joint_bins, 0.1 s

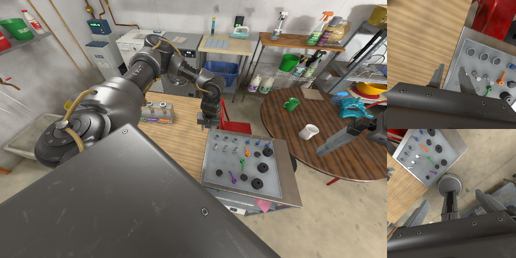R joints 158 15 -126 125 -40 46 -160, 367 -124 1359, 0 0 -100, 0 -100 0, 110. L joints 91 38 -113 110 -70 -13 16, 486 285 1004, 9 6 -99, 58 -82 0, 35. Torso joints 900. Base. Head 42 53. Camera 106 49 1588, 45 40 -80, 66 -75 0

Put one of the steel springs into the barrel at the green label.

128 128 128 128 128 128 128 255 123 119 129 124 128 124 133 82 128 128 128 128 128 128
